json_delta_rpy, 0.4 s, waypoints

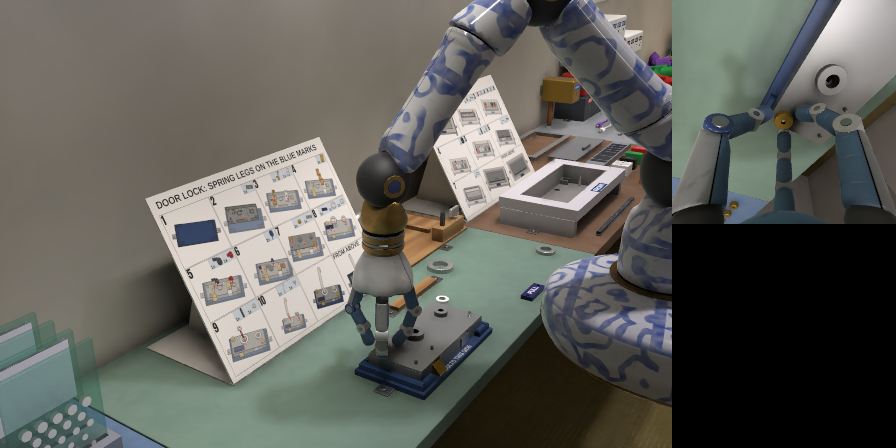R 425 239 873, 0 0 -100, -99 17 0, 31, tips 0 -23 147, 21 12 146, -20 12 146. Base. Camera 71 1113 1426, 41 -84 -36, -90 -43 -2

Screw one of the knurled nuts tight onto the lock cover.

{"arm": {"position": {"x": -1.0, "y": 0.3, "z": -0.1}, "rotation": {"roll": 0.0, "pitch": 0.0, "yaw": 1.0}, "grip": 0.16, "thumb": {"thumb_x": 0.0, "thumb_y": 5.0, "thumb_z": 0.0}, "index": {"index_x": -3.0, "index_y": -2.0, "index_z": 0.0}, "middle": {"middle_x": 4.0, "middle_y": -3.0, "middle_z": 0.0}}, "base": {"forward": 0.0, "left": 0.1, "turn_left": 0.0}}
